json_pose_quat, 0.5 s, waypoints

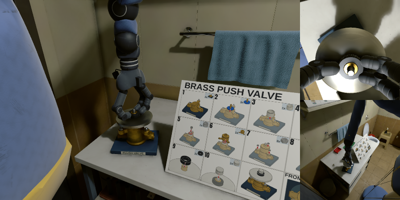R 625 22 929, 0 -1 -100, 93 -36 0, 33, tips 0 -29 158, 15 27 160, -15 26 160. Camera 69 -281 1276, 84 36 -42, 37 -93 -4
{"arm": {"position": [0.625, 0.022, 0.929], "rotation": [0.003, 0.825, 0.565, -0.002], "gripper": 0.033, "thumb": [0.000, -0.029, 0.158], "index": [0.015, 0.027, 0.160], "middle": [-0.015, 0.026, 0.160]}}

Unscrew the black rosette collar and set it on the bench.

{"arm": {"position": [0.625, 0.022, 0.931], "rotation": [0.002, 0.818, 0.575, -0.001], "gripper": 0.045, "thumb": [0.000, -0.036, 0.159], "index": [0.015, 0.034, 0.160], "middle": [-0.015, 0.033, 0.160]}}
